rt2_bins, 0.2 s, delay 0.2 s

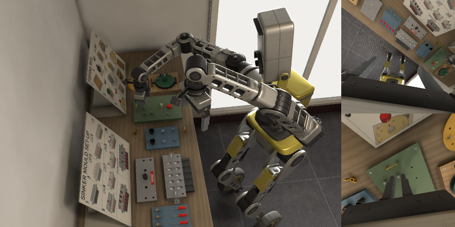R 424 -467 872, 0 0 -100, -63 -78 0, 17. L 446 40 1303, 0 0 -100, 0 -100 0, 110. Base. Camera 861 649 2166, -31 -58 -76, -86 50 -3

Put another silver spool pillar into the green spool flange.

0 128 128 122 128 128 128 217 128 128 128 128 128 128 0 128 128 128
